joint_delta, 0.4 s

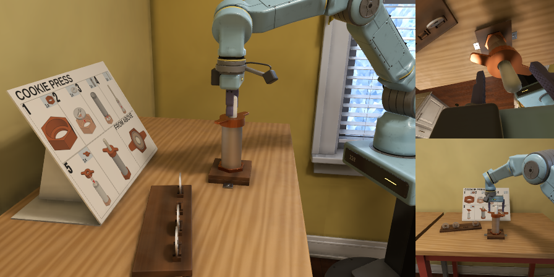R joints -21 44 -16 63 -15 89 6, 673 139 1042, 0 -1 -100, -44 -90 0, 72. Torso joints 502. Base. Camera 918 922 1256, -23 -92 -33, -97 24 0

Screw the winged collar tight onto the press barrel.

R552445625593433437084500 B500500500
